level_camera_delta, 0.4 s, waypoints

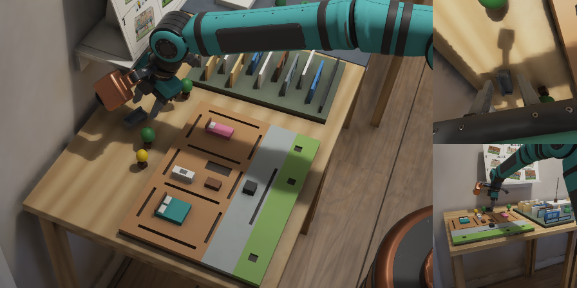R -114 1024 1003, -30 95 4, 71 25 -65, 44. Camera 1830, 4 75 66, 100 -5 0

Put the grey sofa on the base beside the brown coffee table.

R493521499500502500500
